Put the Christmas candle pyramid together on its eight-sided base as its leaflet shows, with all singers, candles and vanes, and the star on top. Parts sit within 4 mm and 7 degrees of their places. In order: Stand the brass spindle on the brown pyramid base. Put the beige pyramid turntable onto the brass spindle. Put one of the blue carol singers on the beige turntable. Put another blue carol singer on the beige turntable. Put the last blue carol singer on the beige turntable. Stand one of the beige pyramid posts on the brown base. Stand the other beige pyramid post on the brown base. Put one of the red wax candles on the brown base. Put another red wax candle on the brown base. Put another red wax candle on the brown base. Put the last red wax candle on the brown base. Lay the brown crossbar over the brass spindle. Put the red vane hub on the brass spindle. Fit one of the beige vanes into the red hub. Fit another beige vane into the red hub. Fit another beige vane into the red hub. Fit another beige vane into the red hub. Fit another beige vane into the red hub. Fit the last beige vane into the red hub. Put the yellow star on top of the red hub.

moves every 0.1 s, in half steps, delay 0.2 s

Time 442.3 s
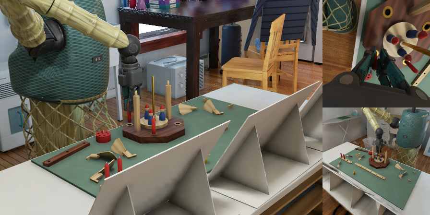C520 R471648666500600501571501430013e374527631

R500508500
hold
R501506502
R501508502
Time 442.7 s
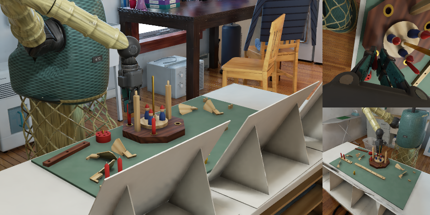C520 R471650666501600500571500430013e375527632

R500510500e505508496
R500510500e504510494
R500510500
R500510500
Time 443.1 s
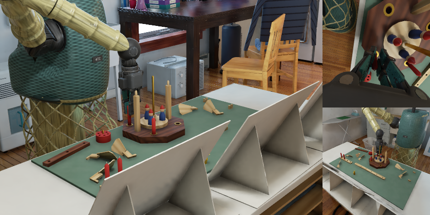C520 R471652666500600500571500430013e376528631

R501508502
R501508502
R500510500
R500510500
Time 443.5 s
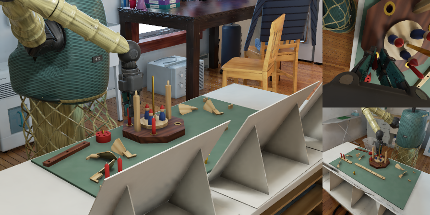C520 R471654666501600500571500430013e377529630

R501508502
R501506502
R500506500
hold
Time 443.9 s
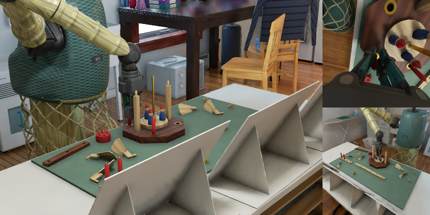C520 R471656667500600500571500430013e378529630

hold
hold
R500500500
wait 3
R500500500500500500511
hold
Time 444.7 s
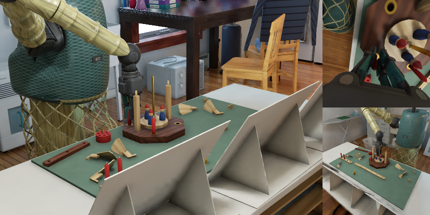C520 R471656666501600500571500430013e379530630

hold
hold
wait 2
R501482502
R498462501
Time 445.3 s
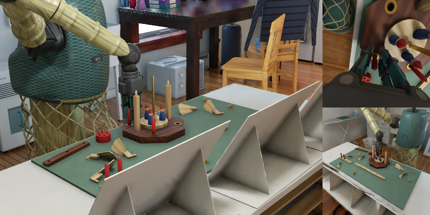C520 R471656666501600500571500430024e378530630

R491448495
R481446486e448488504
R457452464e417502498
R434460439e389516494
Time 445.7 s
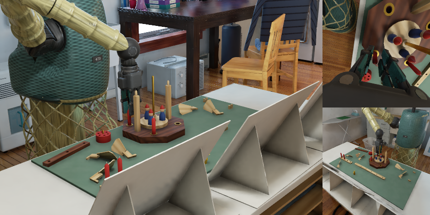C520 R470650666501600500571499430024e374527631

R427470422e380530493
R429478412e385540494
R438486407499500503500e401544496
R446492401499500503506e419544497
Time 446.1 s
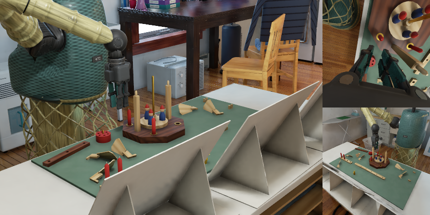C520 R458641654501600501571499430024e352530630

R454496394e434542497
R466498391e451536496
R478502388e476528495
R490504387e500518494
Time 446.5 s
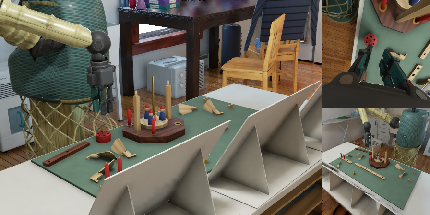C520 R446639633501600501571500430030e332540629

R506506385499500503500e520510490
R518508387e540504486
R530510390e556500483
R540512393e569500483
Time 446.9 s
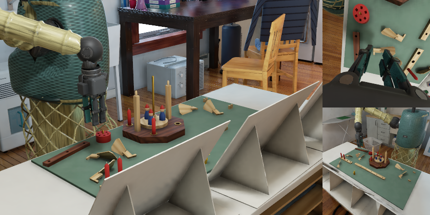C520 R443639609500600502571501430030e330545628

R553512398e583502481
R562512403e591506480
R564514413e595506483
R564514424e593510485
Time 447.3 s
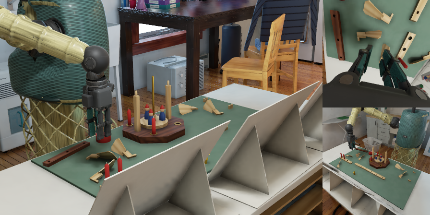C520 R451642586499600502571502430030e344545624

R560512441497500499500e578514489
R550512458e563516491
R535510470e545512494
R524508484e531508496
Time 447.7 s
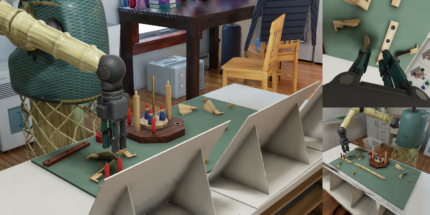C520 R463645569499600502571502430030e363547621

R512504493e510506498
Re504504498
hold
hold
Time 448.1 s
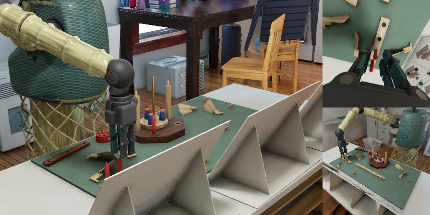C520 R468647565499600501571502430030e370550620

hold
R501504502
R500512500
R500520500
R500524500
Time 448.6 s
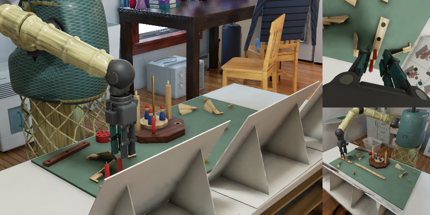C520 R469647565500600501571501430030e370550620

R501528502
R501532502
R501530502
R501522502
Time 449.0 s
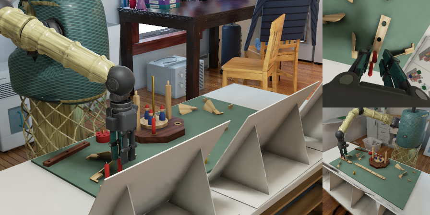C520 R469652564499600501571501430030e371552619

R501512502499500498500
R501508502
hold
hold
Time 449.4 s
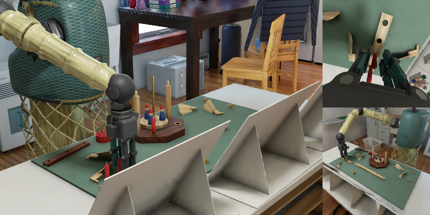C520 R469658564500600501571501430030e372553619

R501498502500500500470
R501498502
hold
hold
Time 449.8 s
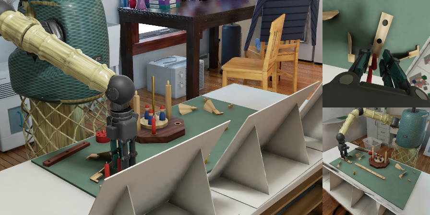C520 R469658564500600501571500430025e372554619

hold
hold
R501482502
R502464504
R506452515e492482506
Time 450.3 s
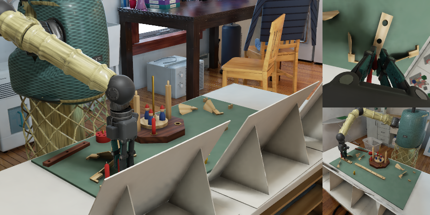C520 R469658564500600501571500430013e372554619

R516454533e494480507
R526466558e502474510
R538474582e507470512
R544482596e518470512
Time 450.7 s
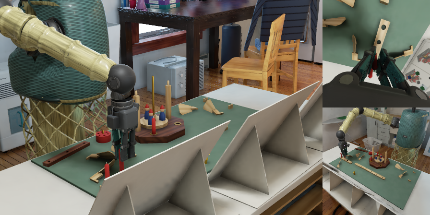C520 R470650568500600500571500430013e370550620

R545486598e522470512
R545492598e527474513
R545496598e531476513
R546496600e534476514
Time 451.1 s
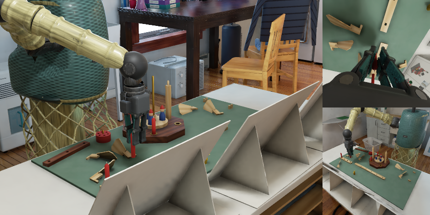C520 R479646587500600500571500430013e373543623

R547496598e539476516
R545498598e542478517
R545500598e544478518
R545500598e549478519
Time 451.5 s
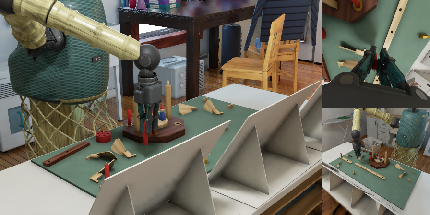C520 R489645607500600500571500430013e381537626

R545500598e551480520
R545500598e555482523
R547502598e556484525
R544504596e558484526
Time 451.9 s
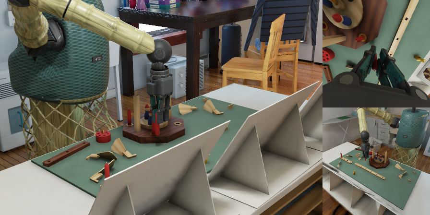C520 R499645629500600500571500430013e392532631

R543504595e559486528
R541506589e557488528
R537508580e555492527
R531506565e544494523
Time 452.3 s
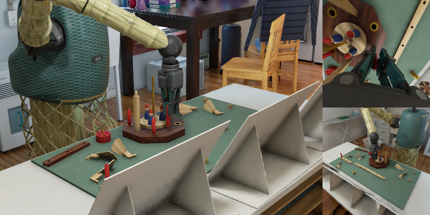C520 R509646649500600500571500430013e405529637

R523506551e535496518
R516506534e524500512
R511506521
R505504511
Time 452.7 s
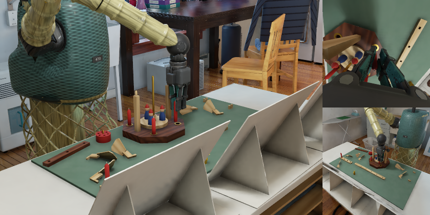C520 R516647664500600500571500430013e415527642

R502500504
hold
hold
hold
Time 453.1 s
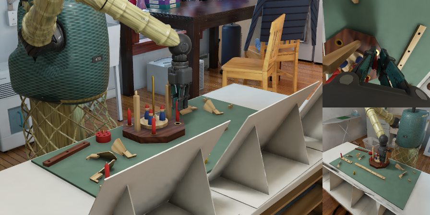C520 R517648667500600501571500430013e417527643

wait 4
R501502502
R501504502
R500508500
R500510500499500498500
R500508500
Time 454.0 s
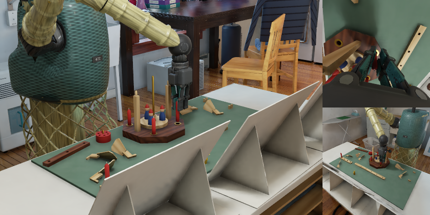C520 R518649667500600501571500430013e418527643

R500504500
R500506500
R500510500
R500512500
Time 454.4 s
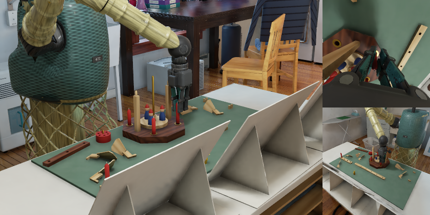C520 R518650667501600501571500430013e418528643

R501510502
R501510502
R500510500
R500508500
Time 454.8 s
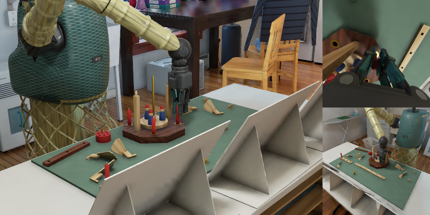C520 R518653667501600501571500430013e419529643

R500508500
R501508502
R501510502
R500508500
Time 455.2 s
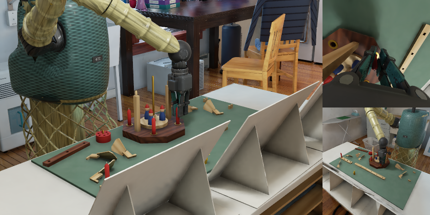C520 R517655667501600500571500430013e420530643

R500506500
hold
hold
hold
R500502500502500499511
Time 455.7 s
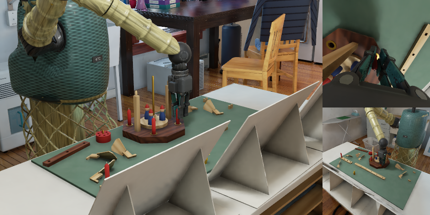C520 R518656667501600500571500430013e421530643

hold
R500502500500500500500
hold
hold
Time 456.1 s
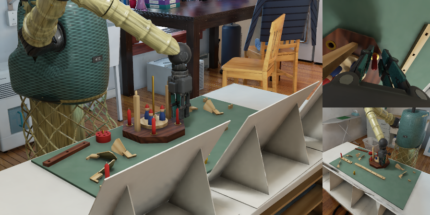C520 R518657667501600501571500430024e420531642

hold
hold
hold
R501480502e490496498
R498462501e482488499
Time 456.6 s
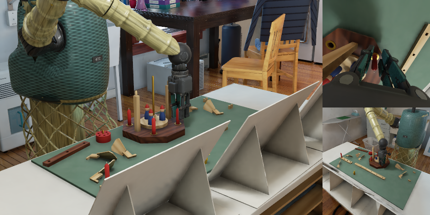C520 R518657667501600501571500430024e421530643

R489452494e474478500
R477452481499502503500e467476499
R458462457496504506500e452482489
R439472432495506509500e439486484
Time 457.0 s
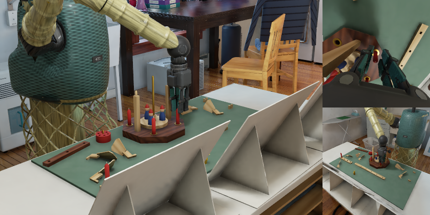C520 R516649666501600501571500430024e417528642

R433482415496508510500e439490482
R434486408494510511500e444494484
R440492406492510512500e453498487
R444494402492510512506e460500488
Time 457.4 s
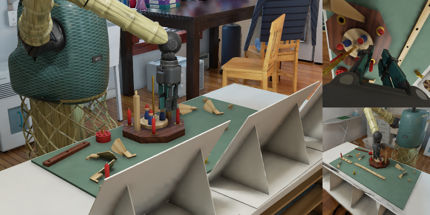C520 R503643651495600498568502426024e405524639

R447494398492510512500e470500491
R451496397490510513500e477502492
R455496397490510513500e484506493
R457498396490510513500e488508492
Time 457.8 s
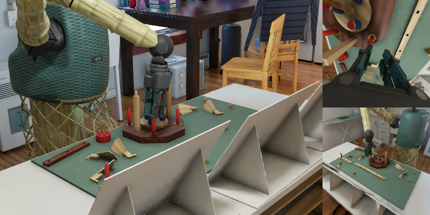C520 R491642629487599493562503421030e395524636

R460500393490510513500e494510492
R461500391489510511500e499512492
R465502393489508511500e501516491
R465502393491506510500e502518488
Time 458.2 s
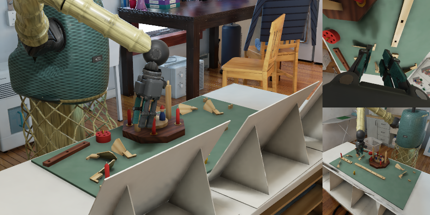C520 R482642607477597488555503417030e392526634

R465502393492506508500e498522486
R464502392493504505500e494524485
R462506392e491528482
R459506396e485530480
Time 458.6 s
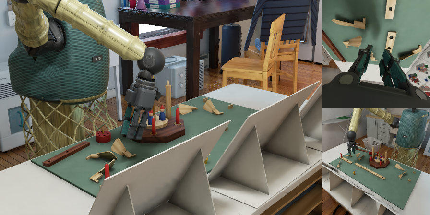C520 R474642584471594485551502414030e391531631

R456506404e482530482
R454506415e481526484
R457504433e479520487
R460502450e478514489
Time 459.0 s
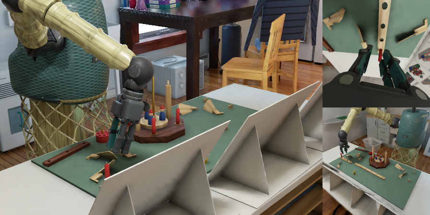C520 R464644562470594485551502414030e388537627

R467504466e480510493
R475502480
R485500491
hold
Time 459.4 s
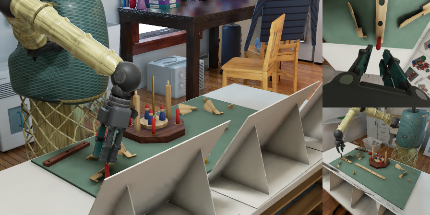C520 R456645552470594484551502414030e383541625

hold
hold
hold
R501506502
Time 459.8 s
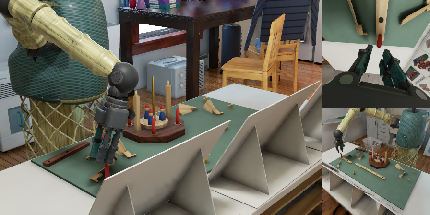C520 R455645551470594484551501414030e382541625

R501512502
R501522502
R501528502498502501500
R501534502
R503536501
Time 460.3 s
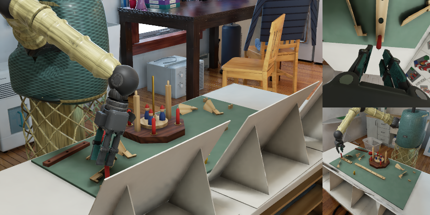C520 R455648552470594484551501414030e383542624

R500532500
R498526501e499516492
R499516503
R501510502
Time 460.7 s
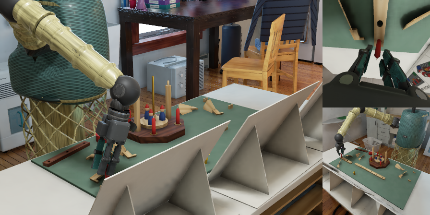C520 R455655552470594483550501413030e386545623

hold
hold
R501498502500500500470
hold
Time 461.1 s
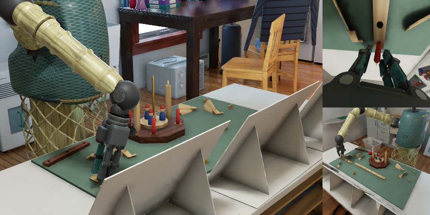C520 R455658552470594483550501414030e385547622

hold
hold
hold
hold
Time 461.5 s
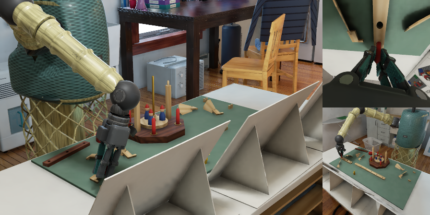C520 R455658552470594483550501414013e385547623

R500480500
R500460504
R493450520
R484450539
R474456567500500500500e446456516
